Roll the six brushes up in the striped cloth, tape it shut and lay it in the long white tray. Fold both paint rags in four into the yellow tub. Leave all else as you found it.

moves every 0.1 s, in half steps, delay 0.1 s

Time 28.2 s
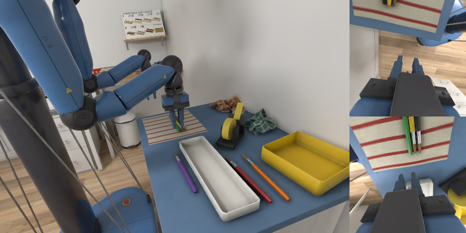C525 R497586402500600501596500529020e434543356 L460583490504598483404499471029e395544452

R506506397
R505508393499498496500
R505510393499498496500
R504512401499500494500
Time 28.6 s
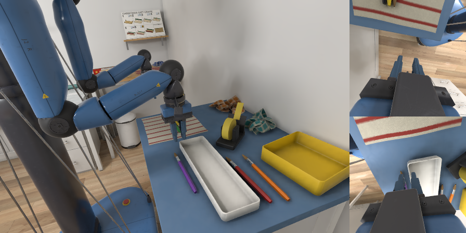C525 R498587380502600501595498530020e424544350 L460583490504598483404499471029e395544452

R505514413499500494500
R505516434499498496500
R503518454499498496500
R503520475
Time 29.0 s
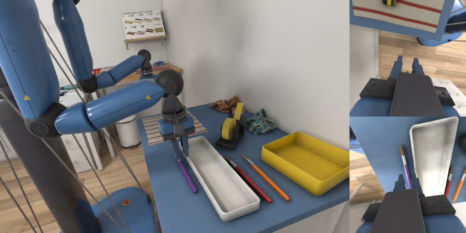C525 R499590361505600502595495531020e418543350 L460583490505598483404499471029e395544452

R502520491500500498500
R502524500
R500528500
R498532500
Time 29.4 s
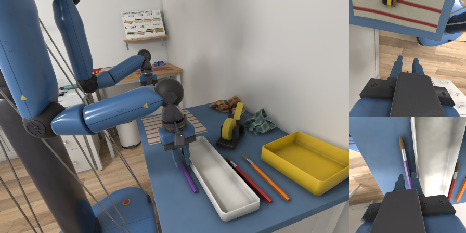C525 R499594358507600502595493531020e416543350 L460583490504599483404499471029e395544452

R500532500
R500520500
hold
hold
